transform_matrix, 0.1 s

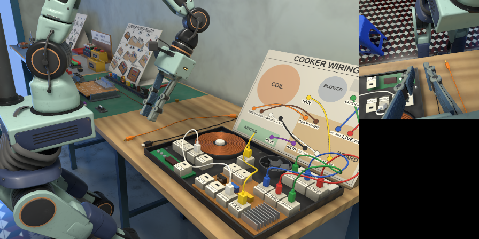R 235 -191 931, -50 9 -86, -5 99 13, 25. Base. Camera -195 -942 1257, 53 76 -38, 82 -58 0
matrix: -0.867 -0.052 -0.495 0.235 -0.110 0.990 0.087 -0.191 0.486 0.130 -0.864 0.931; gripper: 0.025
base: 0.000 0.000 0.000

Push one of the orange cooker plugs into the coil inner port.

matrix: -0.778 -0.070 -0.624 0.242 -0.110 0.994 0.025 -0.139 0.618 0.088 -0.781 0.926
